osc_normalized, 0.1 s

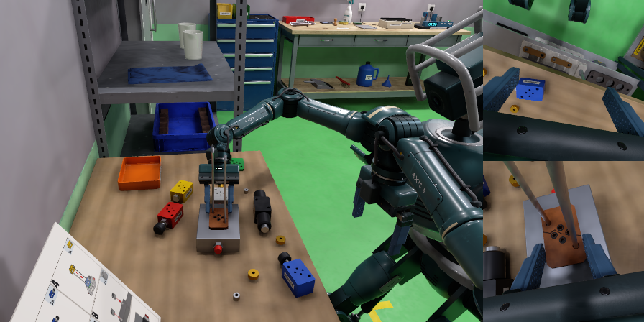R 533 -219 63, 19 68 -71, 96 -27 0, 49. L 290 94 188, 0 0 -100, 0 100 0, 110. Base. Camera 734 556 646, -28 -83 -48, -95 30 3

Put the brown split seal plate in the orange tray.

[0.000, -0.001, 0.056, 0.000, 0.000, 0.000, 0.28, 0.000, 0.000, 0.000, 0.000, 0.000, 0.000, -1.00, 0.000, 0.000, 0.000]
